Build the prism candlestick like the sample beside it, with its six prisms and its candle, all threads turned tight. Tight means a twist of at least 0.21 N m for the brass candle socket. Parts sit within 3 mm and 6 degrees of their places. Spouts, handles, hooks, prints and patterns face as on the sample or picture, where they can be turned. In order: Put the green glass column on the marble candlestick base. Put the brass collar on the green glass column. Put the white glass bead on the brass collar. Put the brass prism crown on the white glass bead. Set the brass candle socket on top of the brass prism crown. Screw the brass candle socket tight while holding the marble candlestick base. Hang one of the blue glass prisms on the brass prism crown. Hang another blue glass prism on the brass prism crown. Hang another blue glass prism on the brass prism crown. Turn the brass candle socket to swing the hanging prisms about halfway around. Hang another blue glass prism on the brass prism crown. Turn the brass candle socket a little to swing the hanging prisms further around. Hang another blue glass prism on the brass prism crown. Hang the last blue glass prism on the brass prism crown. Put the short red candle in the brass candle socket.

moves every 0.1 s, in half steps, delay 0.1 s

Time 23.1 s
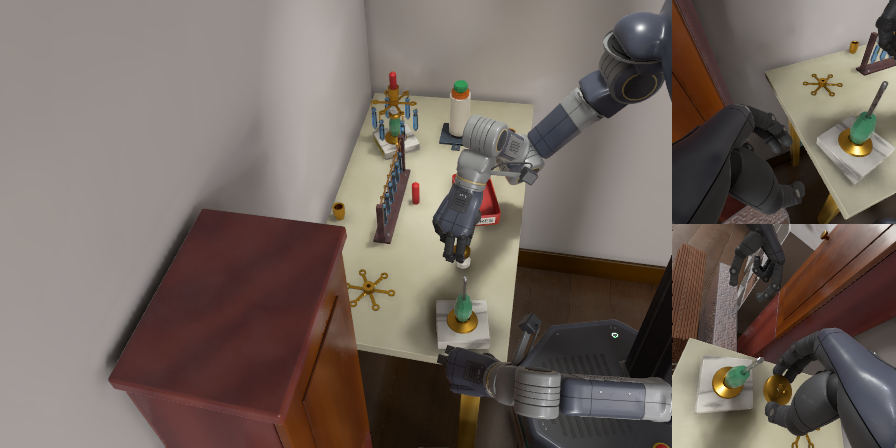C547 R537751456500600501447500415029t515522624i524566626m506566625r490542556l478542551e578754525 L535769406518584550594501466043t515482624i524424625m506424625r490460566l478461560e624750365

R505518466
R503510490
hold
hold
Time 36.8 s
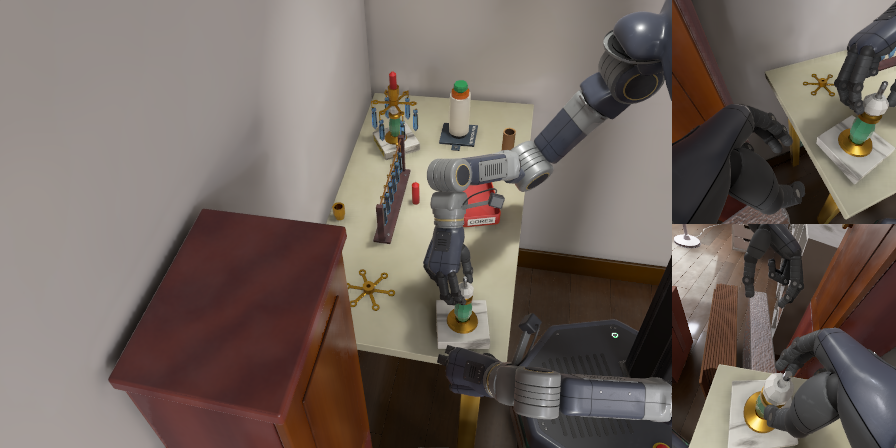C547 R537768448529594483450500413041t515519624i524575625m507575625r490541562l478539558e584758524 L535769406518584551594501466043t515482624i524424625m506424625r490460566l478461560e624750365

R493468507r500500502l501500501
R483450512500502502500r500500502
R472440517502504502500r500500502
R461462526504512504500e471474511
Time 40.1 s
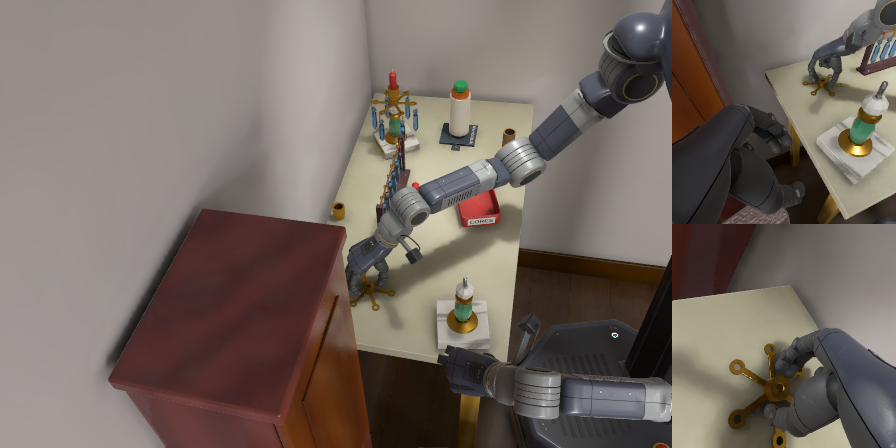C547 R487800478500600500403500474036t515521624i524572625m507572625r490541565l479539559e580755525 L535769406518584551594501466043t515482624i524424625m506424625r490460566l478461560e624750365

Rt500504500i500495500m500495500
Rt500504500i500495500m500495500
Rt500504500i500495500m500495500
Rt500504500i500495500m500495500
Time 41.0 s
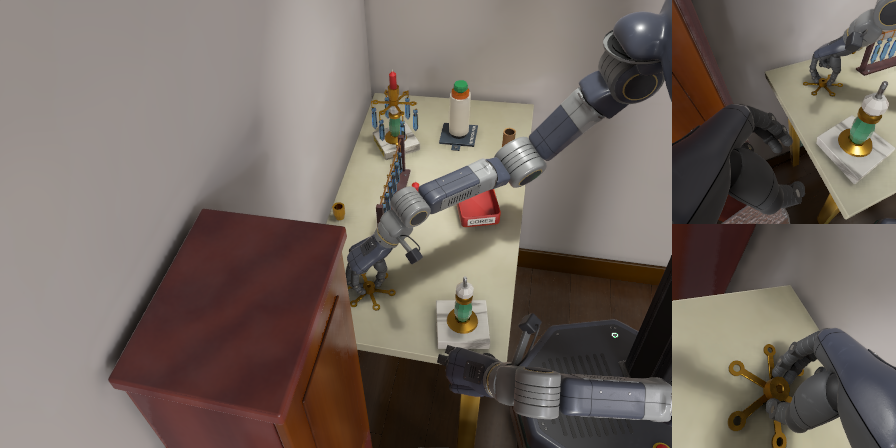C547 R487800478500600500403500474022t515527624i524564625m506564625r490541565l479539559e580755525 L535769406518584551594501466043t515482624i524424625m506424625r490460566l478461560e624750365

Rm500494498r500500497
Ri500495499r500500497l501501498
Rl500500498
Rr500500497l500500498
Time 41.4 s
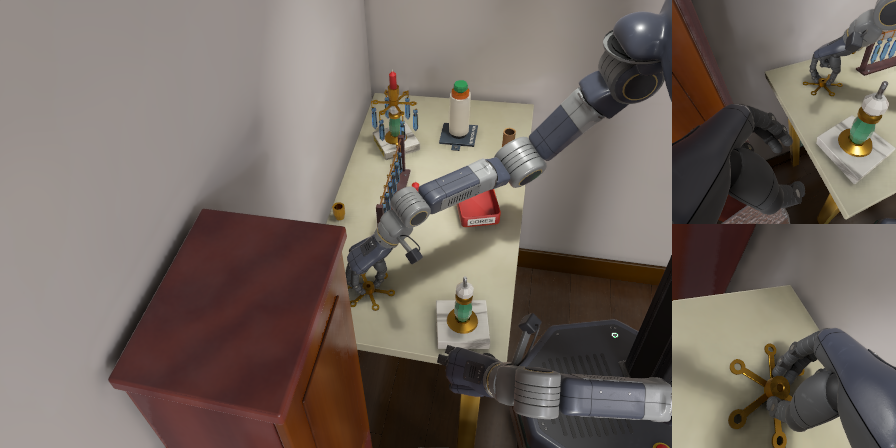C547 R487800478500600500403500474021t515528624i524564625m506564625r490541561l479540555e580755525 L535769406518584551594501466043t515482624i524424625m506424625r490460566l478461560e624750365

Rl500500498
R504484500r500501497l500501498
R506460499500498500500
R517436492502490502500
R538420480506478505500i499495498r499501499l500501499e497496514 L504498502
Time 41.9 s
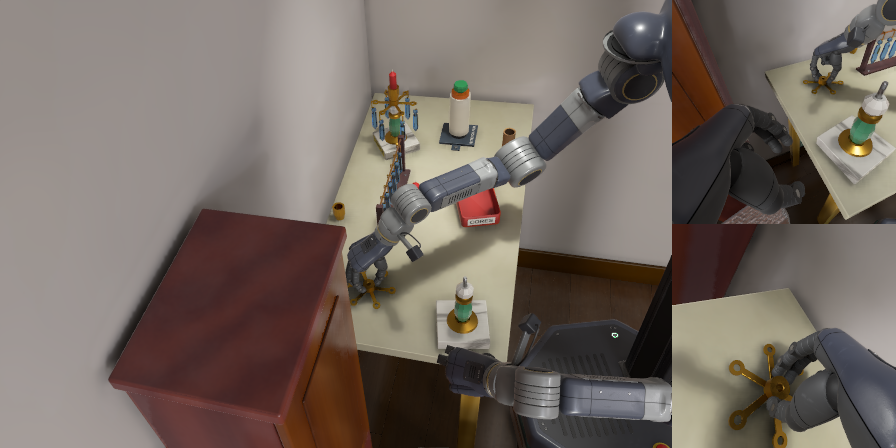C547 R488796478500600500403500474021t515528624i524564625m506564625r490541557l479540553e580755525 L535769406518584551594501466043t515482624i524424625m506424625r490460566l478461560e624750365

R555414471508470505500t500512497i499494498
R559414468506470503500t501514496m500493497l500501499
R562416464504470502500i499493498r500501499
R562416462502470500500
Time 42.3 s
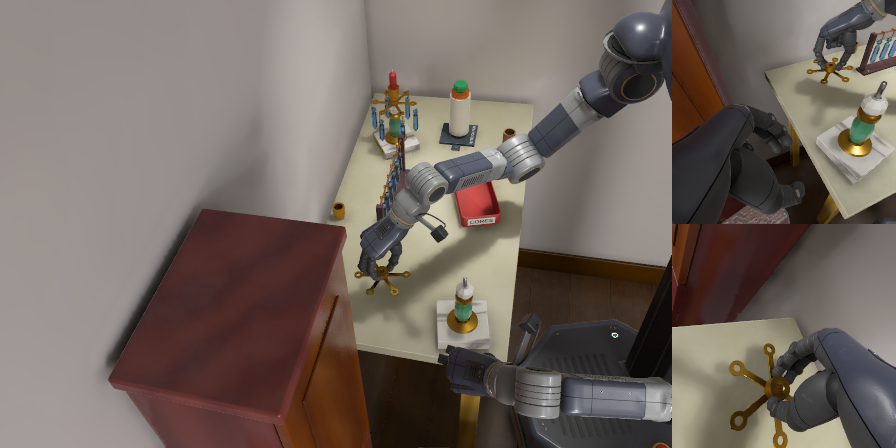C547 R498778472496600504410498455021t515528624i524563625m506564625r490542557l478541552e580755528 L536769406518584551594501466043t515482624i524424625m506424625r490460566l478461560e624750365

R564420460500472498500
R566422458498474498500
R571428457496474496500
R573434455497472494500
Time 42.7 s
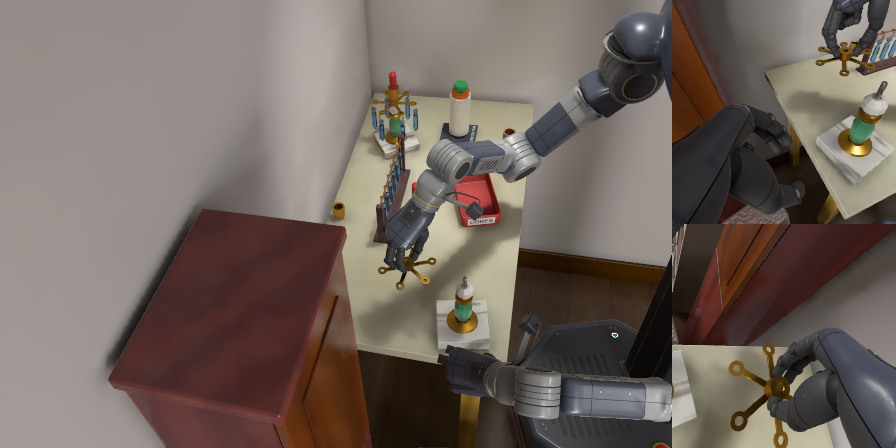C547 R512760463495600504422498437020t515528624i524563625m506564625r490543556l478542551e577752526 L536769406518584551594501466043t515482624i524424625m506424625r490460566l478461560e624750365

R579448454497468494500
R585468454496466496500
R578492461498468496500e501502492
R561518474500476496500
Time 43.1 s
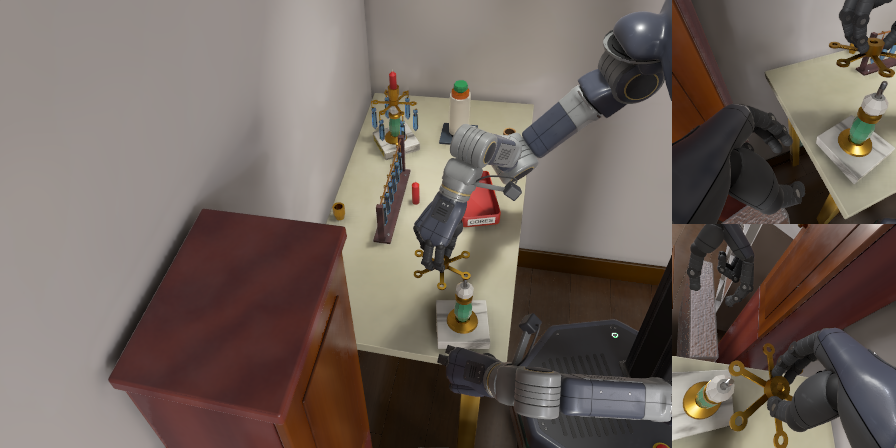C547 R529749452498600500439499421020t515528624i524563625m506564625r490543556l478542551e574750522 L536769406518584551594501466043t515482624i524424625m506424625r490460566l478461560e624750365

R536524485500486498500
R515512495
hold
hold
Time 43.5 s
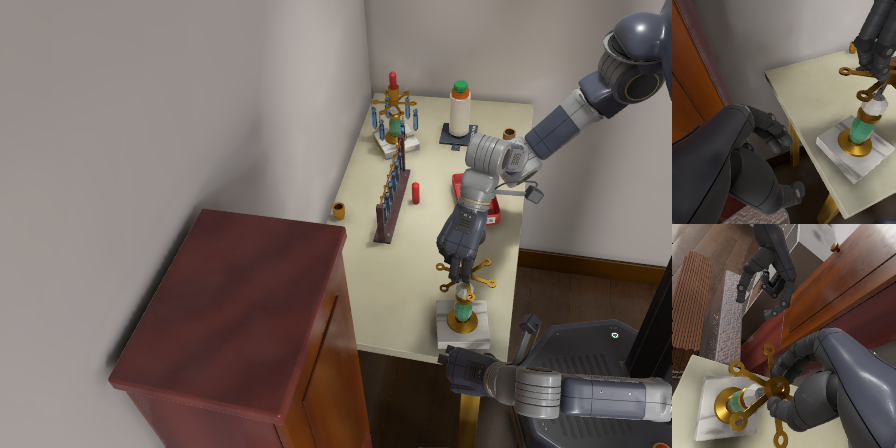C547 R538753448499600501449500414020t515528624i524563625m506564625r490543556l478542551e576752522 L536769406518584551594501466043t515482624i524424625m506424625r490460566l478461560e624750365

R502498502
hold
R504500502498502500500
R502504502498506502500
R502506504500508502500
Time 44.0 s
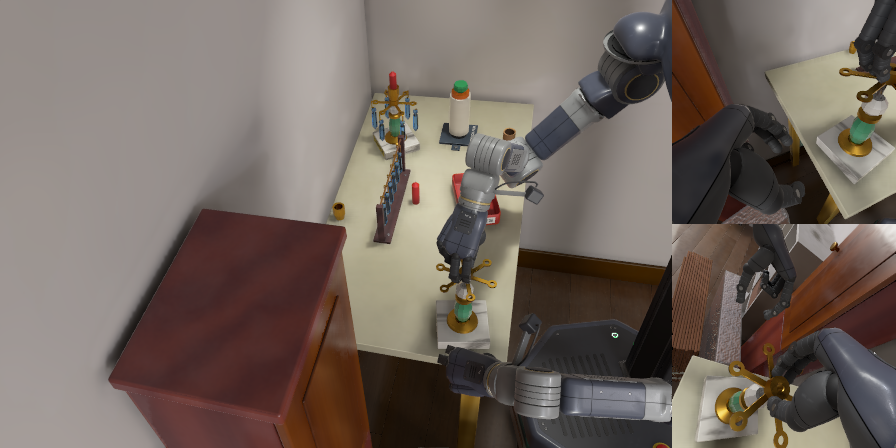C547 R538753448499600500448500414020t515528624i524563625m506564625r490543556l478542551e577752522 L536769406518584551594501466043t515482624i524424625m506424625r490460566l478461560e624750365

R502508502
R502516502
R502528502
R502530502
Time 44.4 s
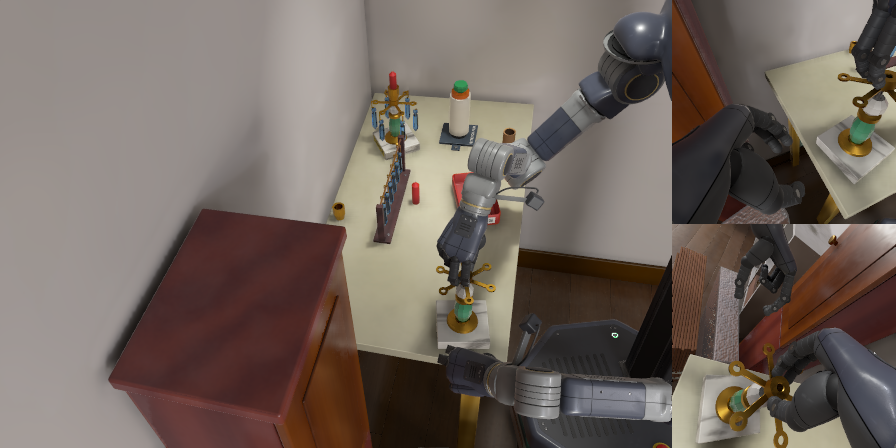C547 R538756448499600500446499416020t515528624i524563625m506564625r490543556l478542551e579754523 L536769406518584551594501466043t515482624i524424625m506424625r490460566l478461560e624750365

R502522502
R504512502
hold
hold
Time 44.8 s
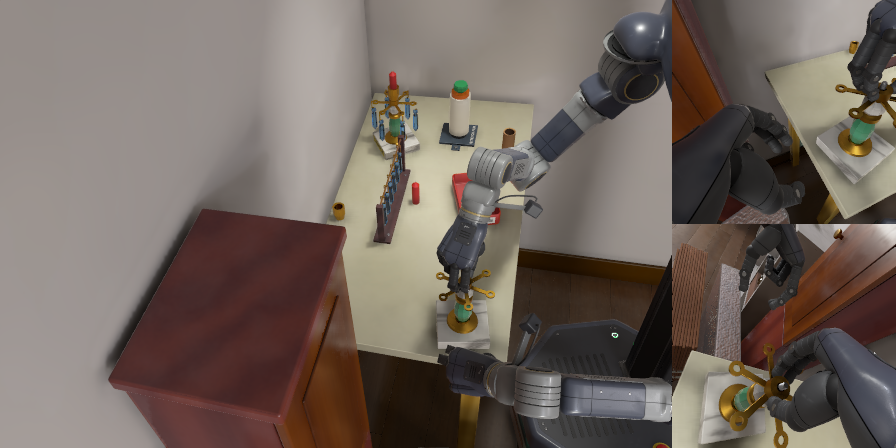C547 R538761448499600500446499416020t515529624i524563625m506564625r490543556l478542551e582757524 L536769406518584551594501466043t515482624i524424625m506424625r490460566l478461560e624750365

Rt502510497i498495498m500494498
Rt501504499i499498499m500498499
Rt500499500i500501500m500501500
Rt500498500i501502500m500502500
Rt500497500i501503500m500503500
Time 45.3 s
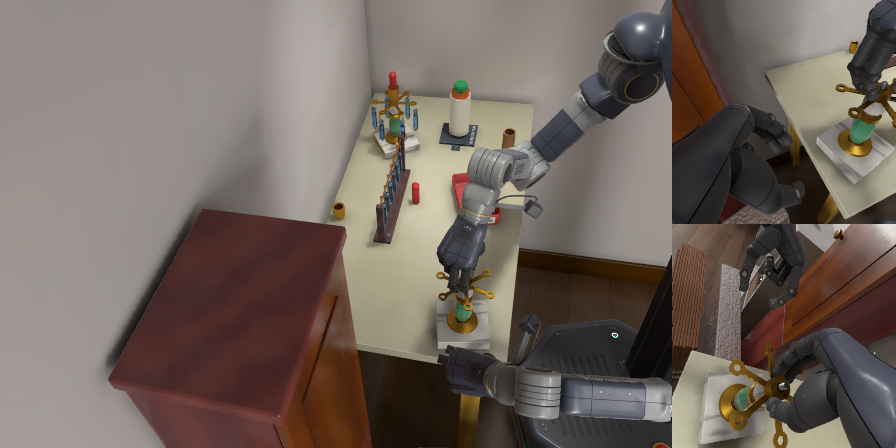C547 R538761448499600500446499416023t515527624i524565625m507566625r490543556l478542551e582757524 L536769406518584551594501466043t515482624i524424625m506424625r490460566l478461560e624750365

Rt500496500i500504500m500504500
Rt500495500i500506500m500506500r500500503l501498502
Rm500504500r500499504l501498503
Rt500498500i499503500r500498507l500498506
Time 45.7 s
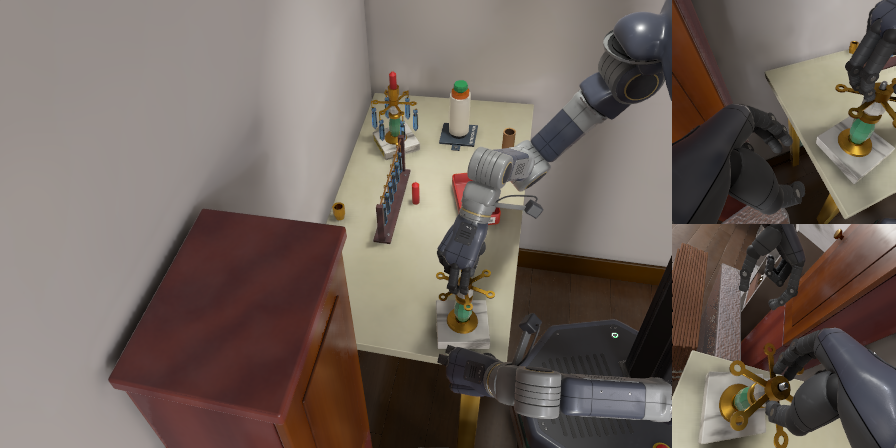C547 R538761448499600500446499416032t515523624i524569625m507570625r490543557l478541552e582757524 L536769406518584551594501466043t515482624i524424625m506424625r490460566l478461560e624750365

Rr500499504l500499505
Rr500501503
Rr500500502l501500502
Rr500500502
Rl500500501
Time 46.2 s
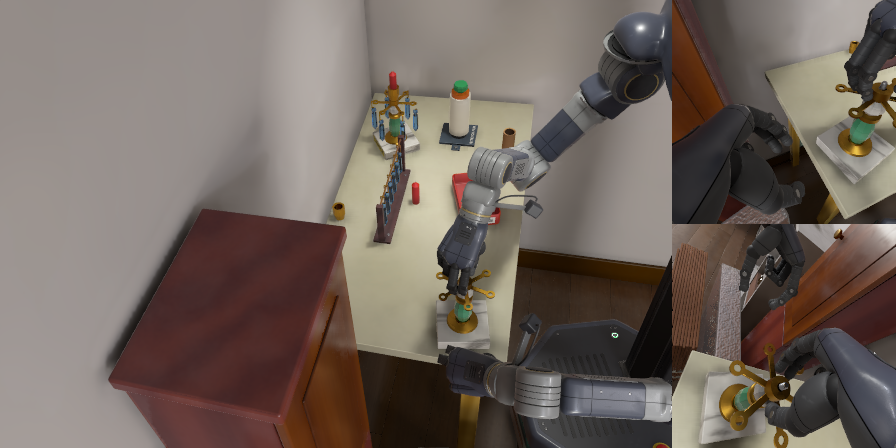C547 R538761448499600500446499416036t515521624i523572625m507572625r490541564l479539559e582757524 L536769406518584551594501466043t515482624i524424625m506424625r490460566l478461560e624750365

Rr500499501l500500501
R502496502t500497500i500504500m500504500r500499501
R500474504
R495452510498504500500
R477450528498518498500
R459458546496530496500
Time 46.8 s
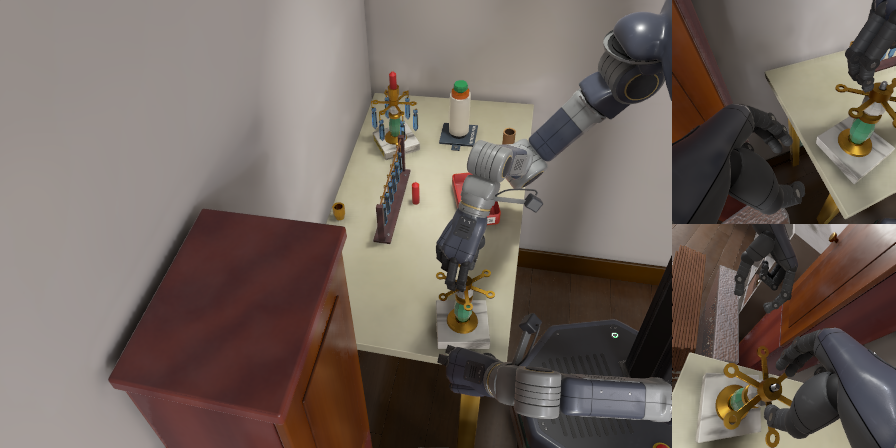C547 R537757448499600500445499416042t514519624i523575625m507576625r490540566l479539560e579755523 L536769406518584551594501466043t515482624i524424625m506424625r490460566l478461560e624750365

R453474554496536496500
R454490554496536498500
R457500550498536498500
R459504548498538498500
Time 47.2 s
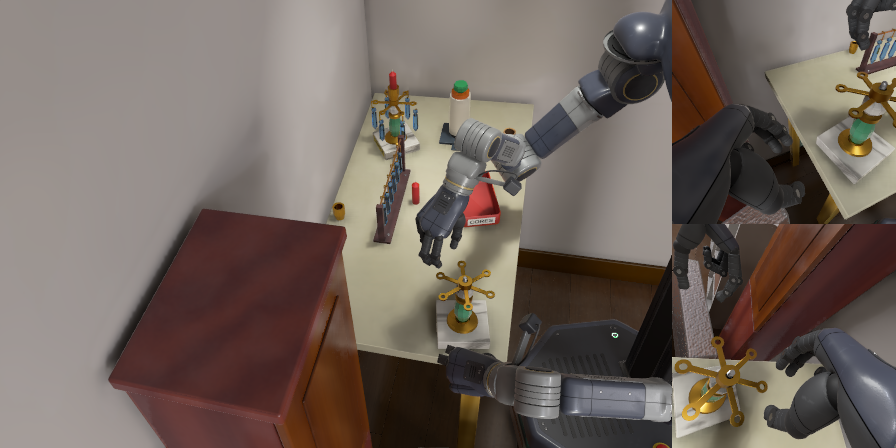C547 R528750458501600497428499431043t514518624i523576625m507576625r490540566l479539560e577752525 L536769406518584551594501466043t515482624i524424625m506424625r490460566l478461560e624750365

R461506546496538500500
R461510546496536500500
R461512546496536498500
R463512545496538498500
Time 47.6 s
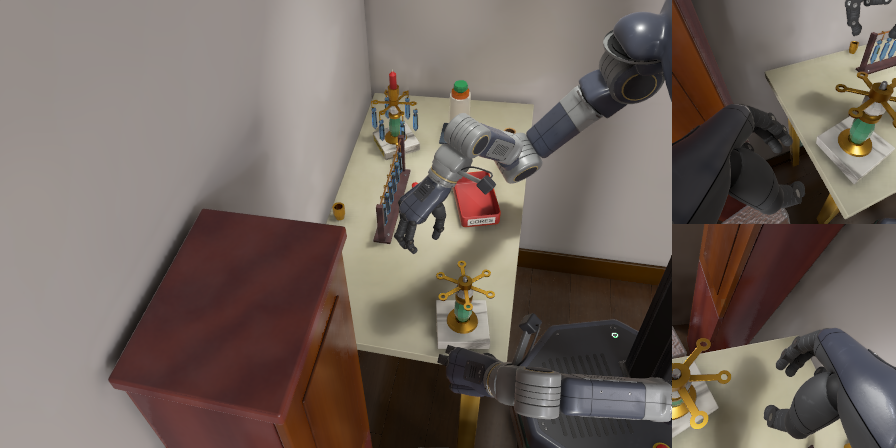C547 R518752469502600494410499457043t514518624i523576625m507576625r490540566l479539560e578753527 L536769406518584551594501466043t515482624i524424625m506424625r490460566l478461560e624750365

R465514545496538500500
R465516545496536500500
R467516545496536500500e503502510
R467516545496536500500
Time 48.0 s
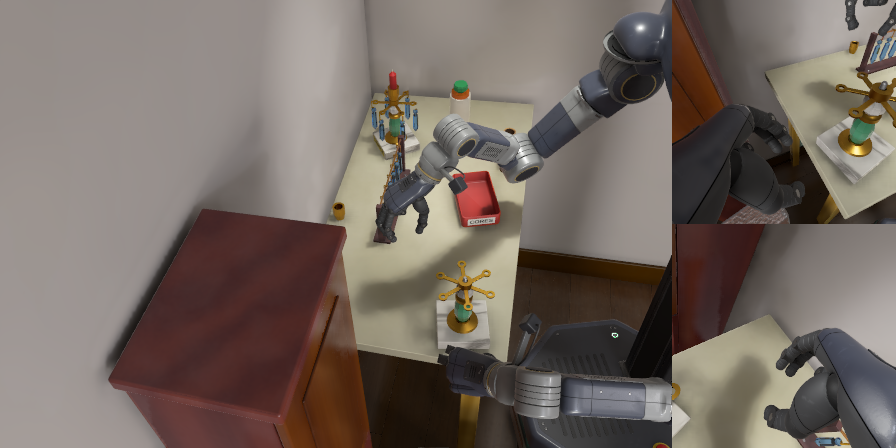C547 R509755479501600490401500485043t514518624i523576625m507576625r490540566l479539560e579754528 L536769406518584551594501466043t515482624i524424625m506424625r490460566l478461560e624750365

R467518545496536502500
R469518545496538502500
R469518547496538502500
R469518545496536502500
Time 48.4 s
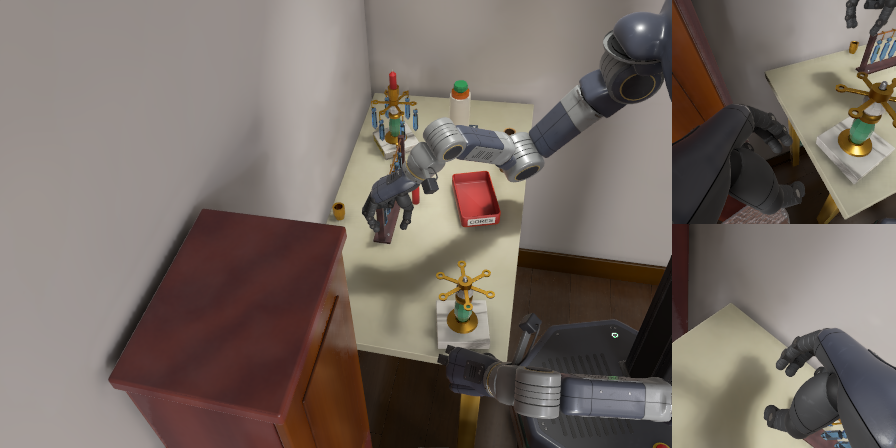C547 R501759488498599487401500514043t514518624i523576625m507576625r490540566l479539560e580755529 L536769406518584551594501466043t515482624i524424625m506424625r490460566l478461560e624750365

R471520545496536502500
R471520547496536502500
R473520550496536502500
R473520550496538504500
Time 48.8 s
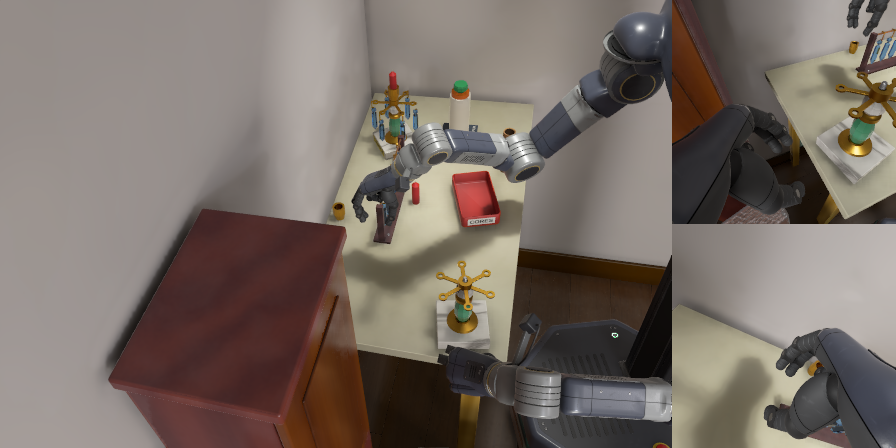C547 R494764498493599485409500541043t514518624i523576625m507576625r490540566l479539560e580755529 L536769406518584551594501466043t515482624i524424625m506424625r490460566l478461560e624750365

R473522550496538504500
R475524550496536504500
R475524550498536504500
R475526552498536504500
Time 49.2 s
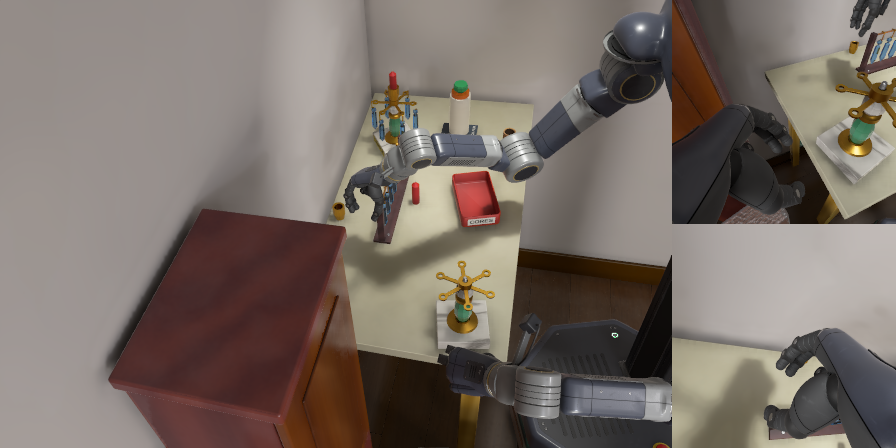C547 R488768508487598484422500563043t514518624i523576625m507576625r490540566l479539560e579755529 L536769406518584551594501466043t515482624i524424625m506424625r490460566l478461560e624750365

R477528552495536506500
R477530554495538506500
R476530556497538506500
R478532556499536506500e483484504
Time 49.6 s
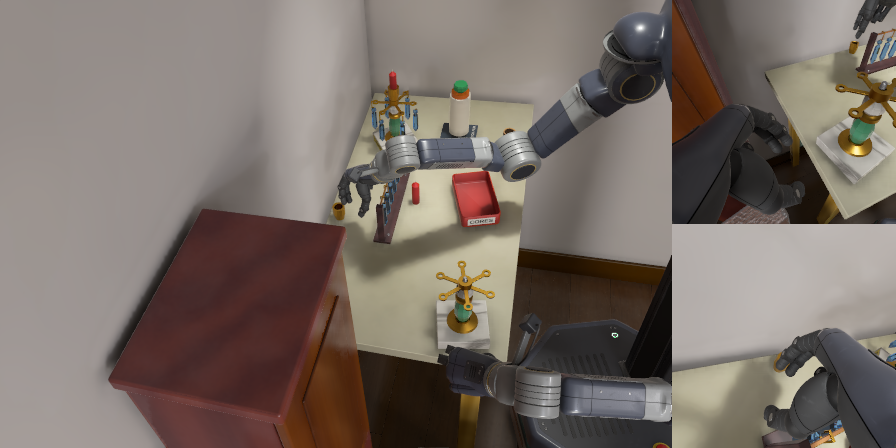C547 R481776521479597486446501584043t514518624i523576625m507576625r490540566l479539560e578753528 L536769406518584550594501466043t515482624i524424625m506424625r490460566l478461560e624750365

R480536556499536506500e481482506
R480536558497536506500
R483532551497530506500
R488526539500522504500
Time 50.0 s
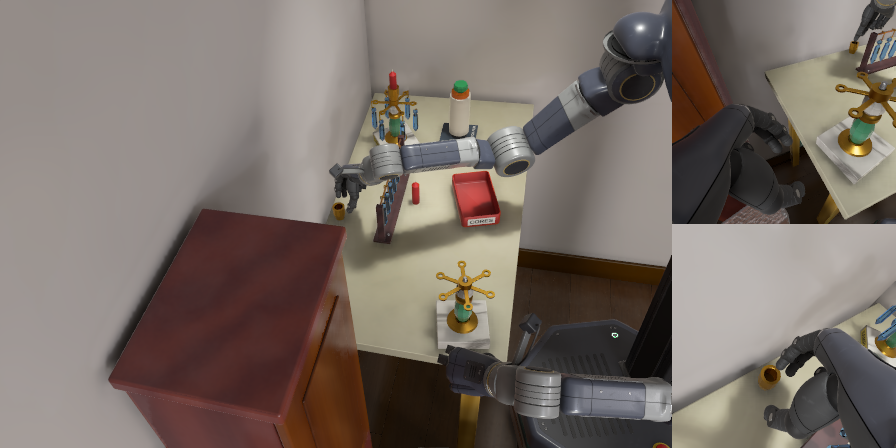C547 R476784534472596491472500596043t514518624i523576625m507576625r490540566l479539560e574750529 L536769406518584551594501466043t515482624i524424625m506424625r490460566l478461560e624750365

R496514522502512502500
hold
R502498500500502500500
hold
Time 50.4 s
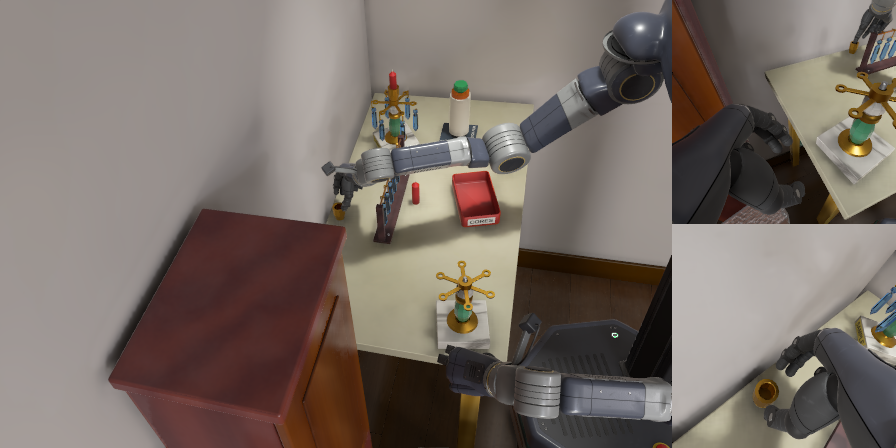C547 R473788539469595495482500598043t514518624i523576625m507576625r490540566l479539560e572747529 L536769406518584550594501466043t515482624i524424625m506424625r490460566l478461560e624750365

hold
R498512500
R494524499
R492528499
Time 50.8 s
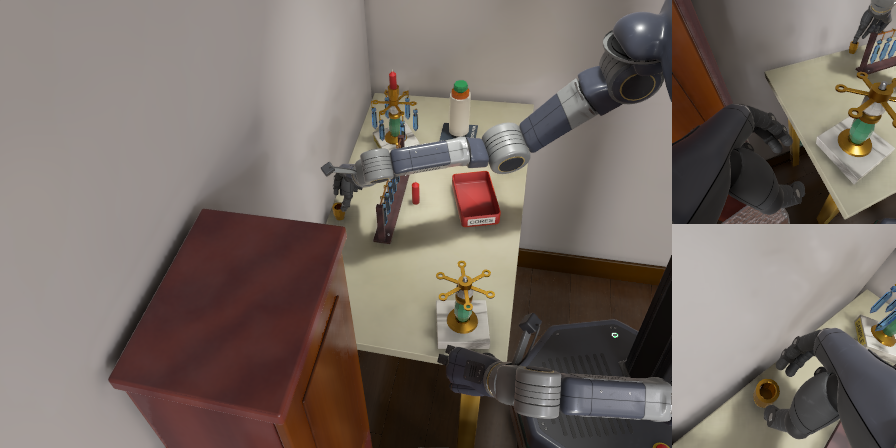C547 R473789539470595495483500598043t514518624i523576625m507576625r490540566l479539560e571747528 L536769406518584550594501466043t515482624i524424625m506424625r490460566l478461560e624750365

R492524499
R496520500
R498512500
R500504500
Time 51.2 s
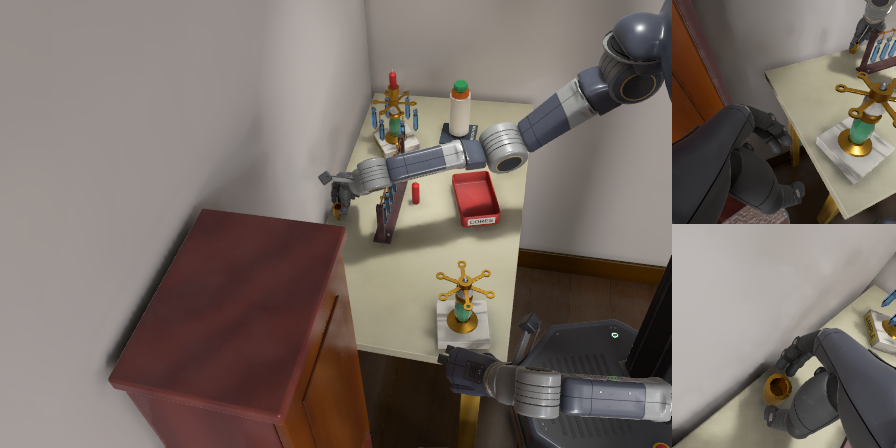C547 R471795539470595495483500598043t514518624i523576625m507576625r490540566l479539560e570745527 L536769406518584550594501466043t515482624i524424625m506424625r490460566l478461560e624750365

hold
hold
Rt501505500i500497500m500496500
Ri500496500m500495500
Rt500505500m500495500
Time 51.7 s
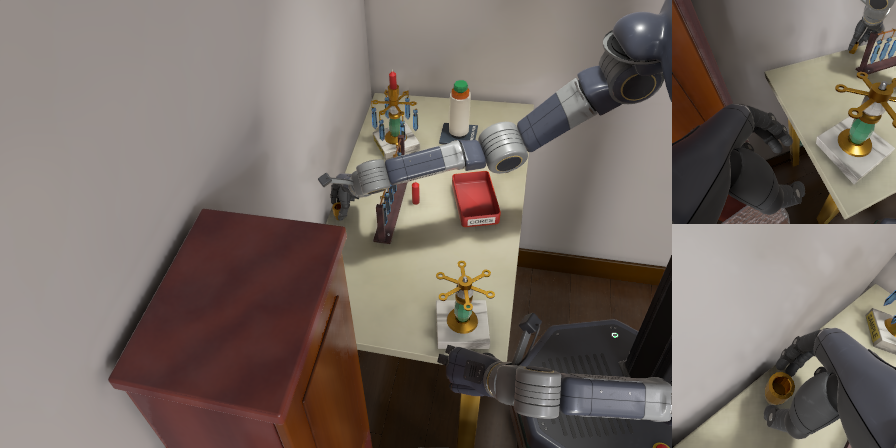C547 R471795539470595495483500598041t515519624i523575625m507575625r490540566l479539560e570745527 L536769406518584550594501466043t515482624i524424625m506424625r490460566l478461560e624750365

Rt500504500i500496500m500495500
Rt500503500m500495500
Rt500503500i500497500m500495500
Rt500503500i500497500m500500499
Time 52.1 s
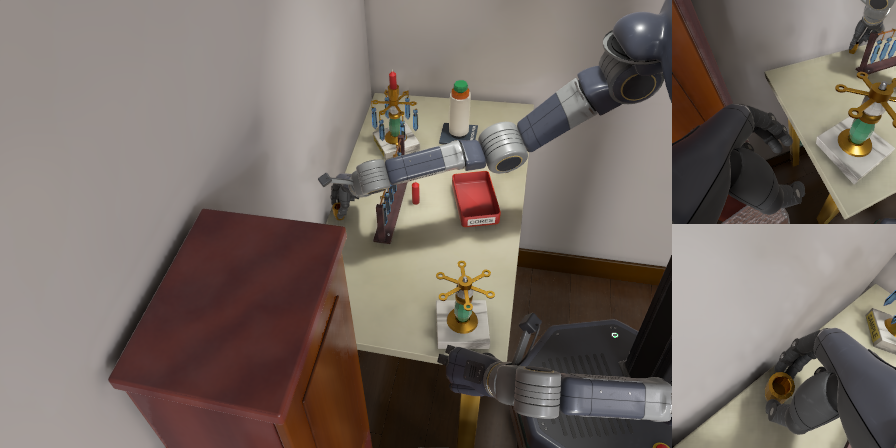C547 R471795539470595495483500598029t515525624i523570625m507568626r490540566l479539560e570745527 L536769406518584550594501466043t515482624i524424625m506424625r490460566l478461560e624750365

Rt500499500i500497500m500500499
Ri500497501
Rt500503499i500501500m500498500
Rt501512498i500497499m499495499r500500499l500500498
Rt501515496i499495498m499493498r500500497l501500497
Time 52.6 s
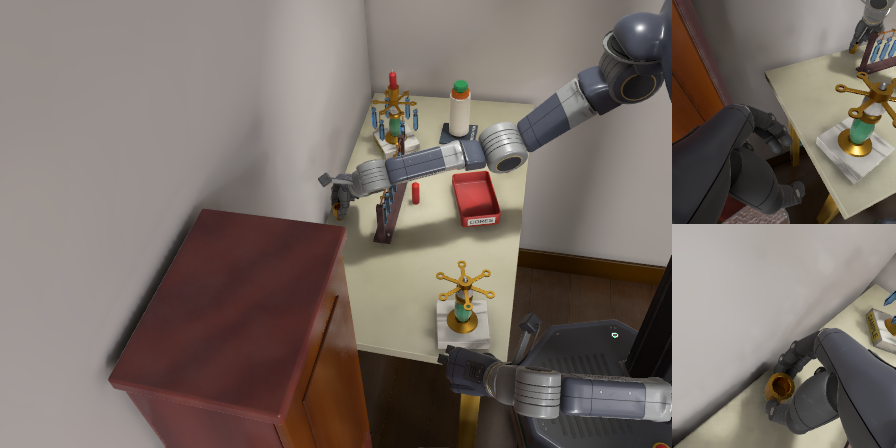C547 R471795539470595495483500598028t515525624i524568625m507568625r490540566l479539560e570745527 L536769406518584550594501466043t515482624i524424625m506424625r490460566l478461560e624750365

Rt501514497
Ri499494499m500492498r500500497l501501497
Rr500500497
Rl500500498
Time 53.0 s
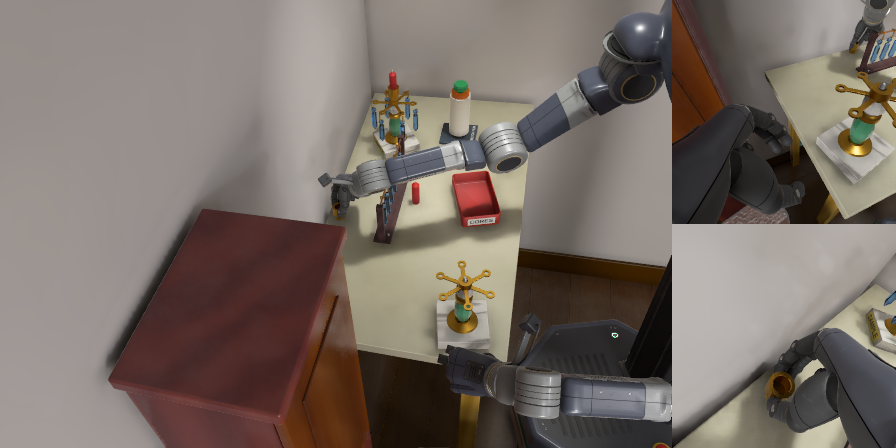C547 R471795538470595495483500598025t516528624i523567625m506568625r490540562l479539556e570745527 L536769406518584551594501466043t515482624i524424625m506424625r490460566l478461560e624750365

Rt500514496i499494498m500493497r500500497l500500498
R504496502l500501498
R508476505500498500500t500515496i499494498m500492497r500501497l500501498
R511452507500494500500l500501498
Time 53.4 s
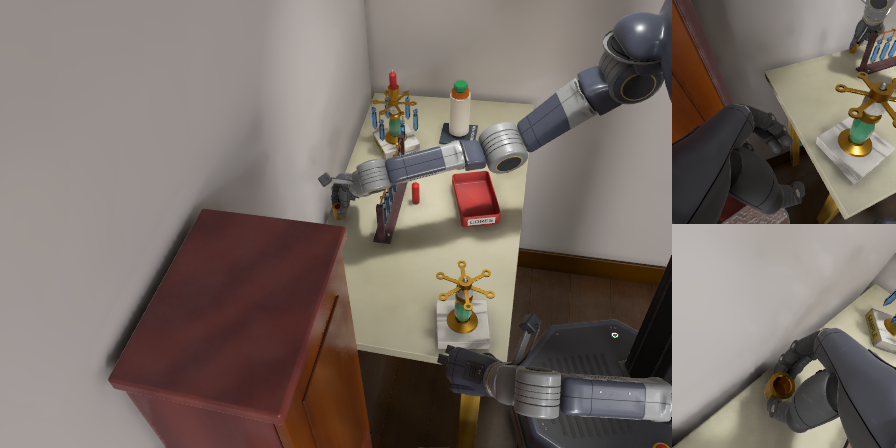C547 R471795539470595495483500598025t515528624i523567625m506567625r490540559l479540553e570745527 L536769406518584551594501466043t515482624i524424625m506424625r490460566l478461560e624750365

R524430520500484500500t501516496i499493499
R539418534500474500500t501518495i499492498m500491497r499501499l500501499
R546414543498468500500m500490496l500501499
R546414545498466500500r500501499
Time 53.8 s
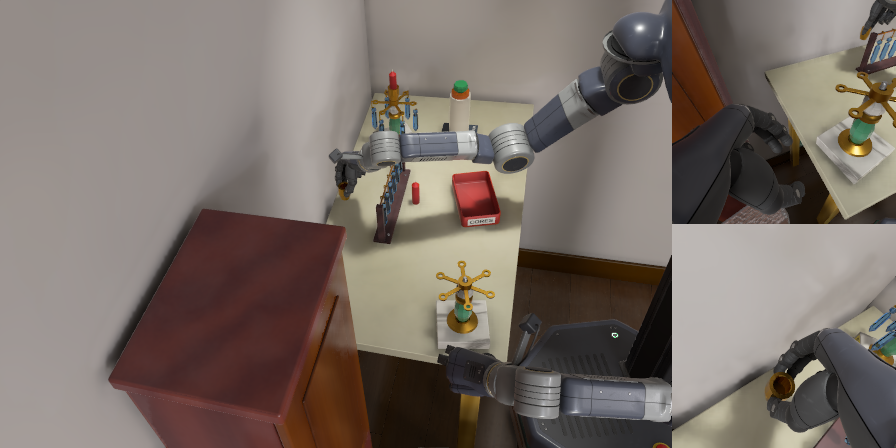C547 R477779544471595490468500595024t515528624i523567625m506567625r490542557l478541551e576751532 L536769406518584551594501466043t515482624i524424625m506424625r490460566l478461560e624750365

R544414545500466502500r500501499
R544416545500464500500e518504542
R544416545500464500500e510494543
R542420540500468500500e504488539
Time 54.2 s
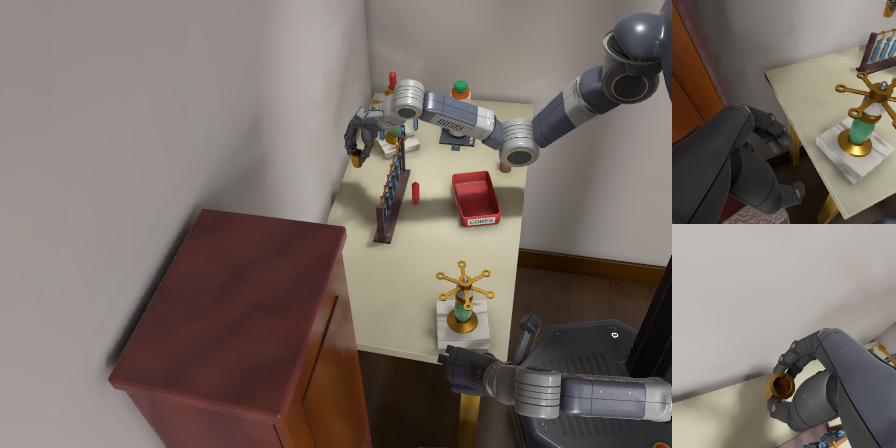C547 R487761553474595482444500583024t515528624i523566625m506567625r490542556l478542551e582754541 L536769406518584551594501466043t515482624i524424625m506424625r490460566l478461560e624750365

R533438531500476500500
R522458522500482500500 L502500500
R513478511
hold
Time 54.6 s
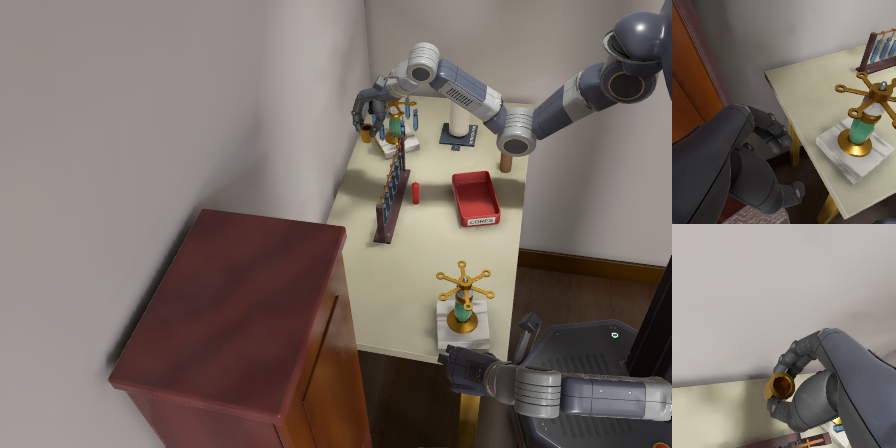C547 R493749559477595478431500573024t515528624i523566625m506567625r490542556l478542551e582752548 L536769406518585550594501466043t515482624i524424625m506424625r490460566l478461560e624750365

hold
hold
B496501500
B484505500
B469510500
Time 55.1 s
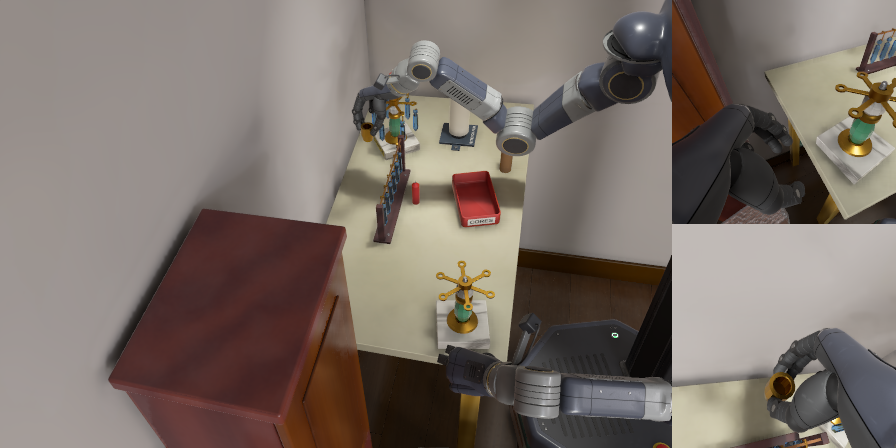C547 R494749560478595478431500572024t515528624i523566625m506567625r490542556l478542551e583752548 L536769406518584550594500466043t515482624i524424625m506424625r490460566l478461560e625750365

B460514500
R515488495 B460513500
B469510500
B485505500
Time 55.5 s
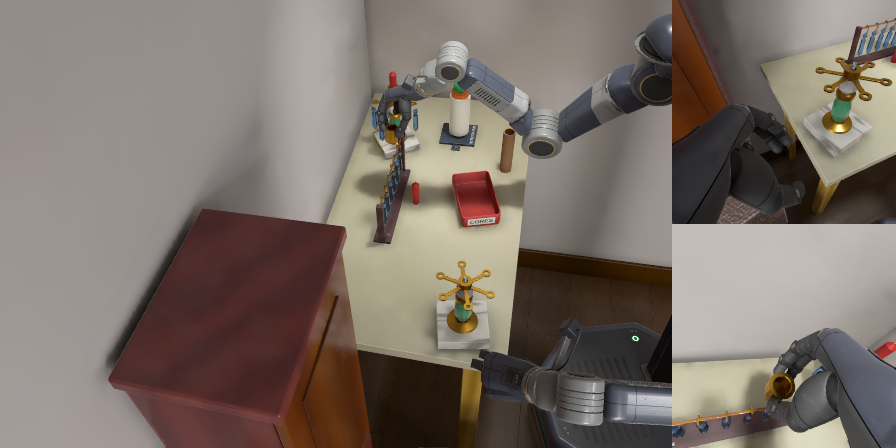C547 R511748555477595478431500572024t515528624i523566625m506567625r490542556l478542551e599752544 L553768401517585550594501466043t515482624i524424625m506424625r490460566l478461560e641750361

hold
hold
hold
L508496499500500500500
